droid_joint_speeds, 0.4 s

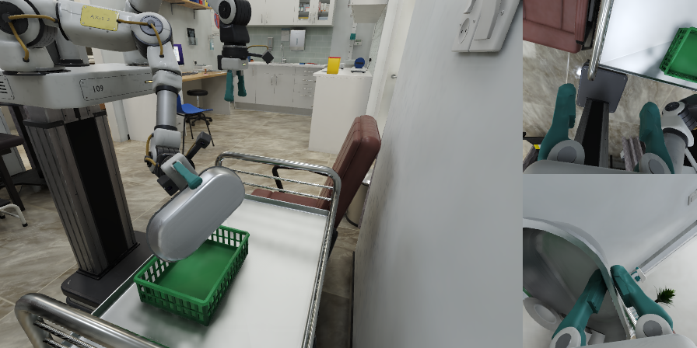R joints -37 89 -34 98 67 -67 -44, 549 -286 910, 81 -57 11, -35 -32 88, 2. L joints -21 33 -3 96 2 51 17, 480 38 1018, 0 0 -100, 0 -100 0, 72. Torso joints 724. Camera 782 -628 1129, -28 85 -44, 94 33 3

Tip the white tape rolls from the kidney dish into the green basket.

[0.02, 0.55, -0.12, -0.58, 0.57, -1.03, -0.33, 1.00, 0.00, 0.00, 0.00, 0.00, 0.00, 0.00, 0.00, 0.00, 0.000]
